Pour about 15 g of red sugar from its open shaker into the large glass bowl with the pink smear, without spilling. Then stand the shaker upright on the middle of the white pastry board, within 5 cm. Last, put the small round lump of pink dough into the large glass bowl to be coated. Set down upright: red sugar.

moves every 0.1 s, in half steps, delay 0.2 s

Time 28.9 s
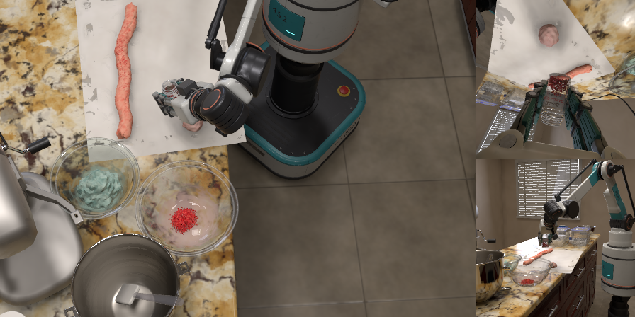C565 R473843457452568556424500435040e542740514

R471510607515506511500
R470518604514504508500
R472534599513504510500
R475552591511506509500
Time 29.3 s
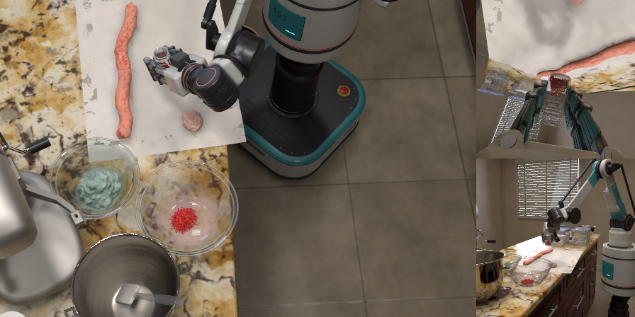C565 R466846479449557564422500438040e539738519

R480568574508504506500
R485578557506502502500
R491574537504502502500
R496564524
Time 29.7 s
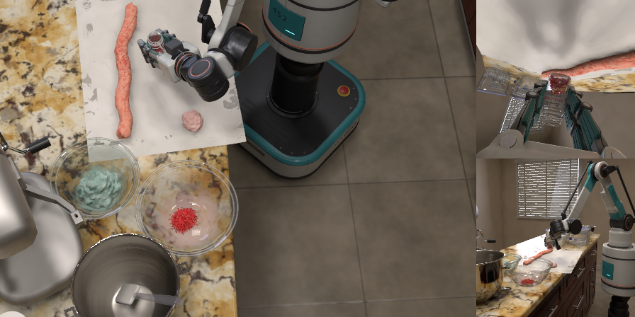C565 R462859493447550568421500439040e532744514

R498552514
R501536509
R500518506
R500504504500500500526
